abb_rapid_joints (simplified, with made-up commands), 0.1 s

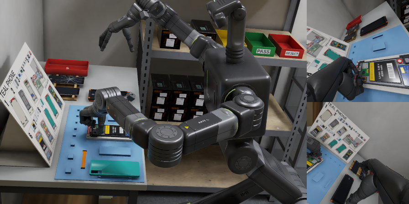R joints 120 57 -73 118 -96 97 -120, 451 -225 253, 0 0 -100, 100 0 0, 96, tips 15 -12 123, 21 106 124, 4 106 125, -13 107 122, -28 104 102. L joints 95 34 -88 97 86 -53 2, 526 25 27, 0 0 -100, -47 88 0, 7, tips 18 -31 106, 18 -63 108, 6 -44 74, -10 -40 66, -22 -39 60. Torso joints 193. Base. Camera 548 1324 886, -15 -86 -48, -99 11 11
T_ROB_R: MoveAbsJ [120.2,57.1,-73.3,118.1,-95.5,97.2,-120.5], v10, fine, tool0;
T_ROB_R: g_MoveTo 96.0;
T_ROB_R: Set_thumb [14.9,-12.0,123.1];
T_ROB_R: Set_index [21.1,105.6,124.2];
T_ROB_R: Set_middle [3.9,106.3,125.3];
T_ROB_R: Set_ring [-12.6,106.7,121.6];
T_ROB_R: Set_little [-28.2,104.4,102.2];
T_ROB_L: MoveAbsJ [94.8,33.6,-88.4,97.3,85.6,-52.6,2.2], v10, fine, tool0;
T_ROB_L: g_MoveTo 7.4;
T_ROB_L: Set_thumb [17.7,-31.0,106.5];
T_ROB_L: Set_index [17.7,-63.3,108.0];
T_ROB_L: Set_middle [6.4,-43.6,74.0];
T_ROB_L: Set_ring [-10.0,-39.9,66.0];
T_ROB_L: Set_little [-21.7,-39.2,59.7];
Set_torso [192.6];
Set_base [0.0,0.0,0.0];

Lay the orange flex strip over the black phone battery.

T_ROB_L: MoveAbsJ [95.5,35.7,-89.5,100.2,78.3,-52.9,15.3], v150, fine, tool0;
T_ROB_L: g_MoveTo 7.7;
T_ROB_L: Set_thumb [17.4,-30.3,106.5];
T_ROB_L: Set_index [17.3,-63.2,107.8];
T_ROB_L: Set_middle [6.4,-43.6,74.1];
T_ROB_L: Set_ring [-10.1,-40.3,65.6];
T_ROB_L: Set_little [-21.5,-39.2,59.7];
Set_base [-0.1,0.0,0.0];
